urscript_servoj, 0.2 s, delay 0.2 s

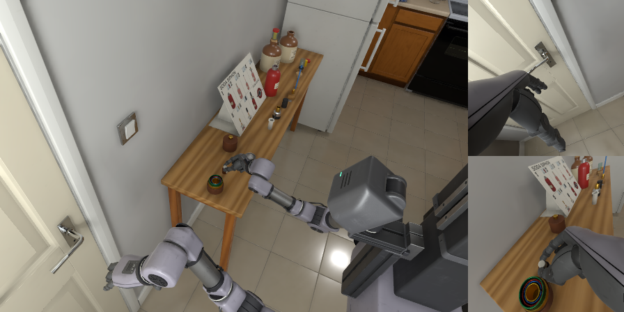R joints 14 26 107 -3 -77 107, 584 -466 890, 73 20 -65, 13 -98 -16, 3, tips 14 34 124, 21 58 125, 5 45 63, -12 42 56, -28 39 51. L joints 58 -19 89 -19 -110 0, 628 148 1062, 0 0 -100, -100 0 0, 96, tips 15 12 123, 26 -105 124, 5 -106 125, -16 -106 122, -40 -102 103. Torso joints 416. Base. Camera 352 398 1892, 16 -68 -72, -94 -32 9
servoj([0.2454, 0.4582, 1.8683, -0.0515, -1.3523, 1.8589]) # right
rq_move(247) # right
set_thumb([0.014, 0.034, 0.124]) # right
set_index([0.021, 0.058, 0.125]) # right
set_middle([0.005, 0.045, 0.063]) # right
set_ring([-0.012, 0.042, 0.056]) # right
set_little([-0.028, 0.039, 0.051]) # right
servoj([1.0154, -0.3293, 1.5545, -0.3279, -1.9249, 0.0051]) # left
rq_move(0) # left
set_thumb([0.015, 0.012, 0.123]) # left
set_index([0.026, -0.105, 0.124]) # left
set_middle([0.005, -0.106, 0.125]) # left
set_ring([-0.016, -0.106, 0.122]) # left
set_little([-0.040, -0.102, 0.103]) # left
set_torso([0.416])
set_base([0.000, 0.000, 0.0000])

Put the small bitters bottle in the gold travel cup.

servoj([0.3017, 0.3965, 1.8542, 0.0323, -1.3167, 1.6742]) # right
rq_move(255) # right
set_thumb([0.017, 0.044, 0.121]) # right
set_index([0.021, 0.049, 0.122]) # right
set_little([-0.027, 0.040, 0.051]) # right
servoj([1.0144, -0.3297, 1.5563, -0.3277, -1.9262, 0.0052]) # left
set_base([0.000, 0.000, 0.0001])
